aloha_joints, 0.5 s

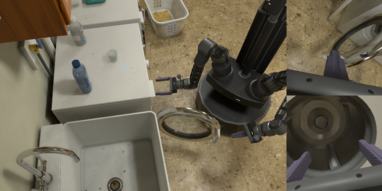R joints -19 35 -37 142 -136 74 -3, 462 -463 486, 56 -80 -21, -82 -57 0, 110. L joints -11 14 -18 93 24 63 -42, 560 159 632, 23 -57 -79, -47 -78 42, 0. Torso joints 88. Camera 1305 113 2002, -40 -34 -85, -60 80 -4
[-0.194, 0.251, -0.316, 1.619, 0.411, 1.102, -0.735, 0.00, -0.335, 0.612, -0.650, 2.480, -2.373, 1.299, -0.046, 1.00, 0.088]

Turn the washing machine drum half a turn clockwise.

[-0.200, 0.247, -0.318, 1.610, 0.408, 1.112, -0.725, 0.00, -0.345, 0.588, -0.656, 2.487, -2.373, 1.293, -0.063, 1.00, 0.037]
